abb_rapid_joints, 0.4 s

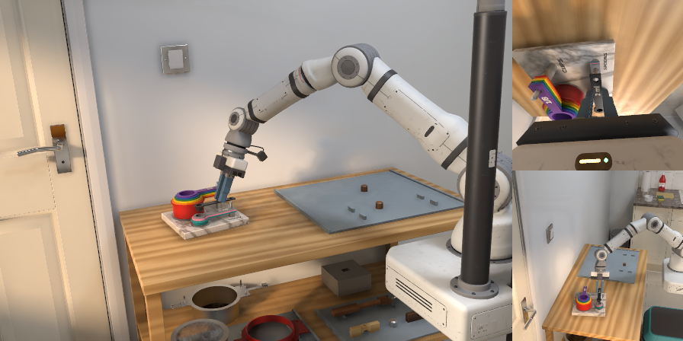R joints -37 45 75 27 51 -76, 566 478 88, -6 39 -92, -99 -13 0, 17. Torso joints 404. Base. Camera -833 854 571, 91 -32 -27, -34 -94 -6
MoveAbsJ [-37.0,45.2,75.3,26.6,50.8,-76.1], vmax, fine, tool0;
g_MoveTo 16.9;
Set_torso [403.7];
Set_base [0.0,0.0,0.0];

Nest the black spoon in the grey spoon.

MoveAbsJ [-37.1,46.1,75.9,27.1,49.6,-76.8], vmax, fine, tool0;
g_MoveTo 9.0;
Set_base [-0.1,0.0,0.0];
